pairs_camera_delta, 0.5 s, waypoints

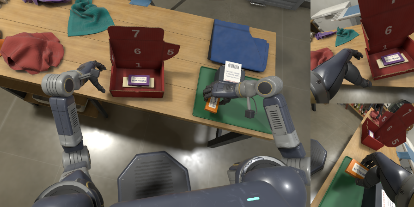R 257 -13 815, -5 33 94, -94 -32 6, 47, tips 16 16 124, 21 77 126, 4 78 126, -12 77 122, -28 75 109. L -220 -102 770, 33 30 90, 14 92 -36, 88, tips 15 5 124, 24 -98 126, 6 -98 125, -10 -41 66, -22 -39 60. Base. Camera 1610, 5 -32 -95

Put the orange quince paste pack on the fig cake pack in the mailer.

R: position x=-142 y=-59 z=-24 rotation rx=-1.6 ry=+10.2 rz=+29.3 grip=-15 thumb thumb_x=+0 thumb_y=+12 thumb_z=-2 index index_x=+0 index_y=-7 index_z=-1 middle middle_x=+0 middle_y=-3 middle_z=-1 ring ring_x=+0 ring_y=-2 ring_z=+0 little little_x=+0 little_y=+0 little_z=+0 | L: position x=+0 y=+0 z=+0 rotation rx=+0.0 ry=+0.0 rz=-0.1 grip=-1 thumb thumb_x=+0 thumb_y=+0 thumb_z=+0 index index_x=+0 index_y=+0 index_z=+0 middle middle_x=+0 middle_y=+0 middle_z=+0 ring ring_x=+0 ring_y=+0 ring_z=+0 little little_x=+0 little_y=+0 little_z=+0 | base forward=+0 left=+0 turn_left=+0.0
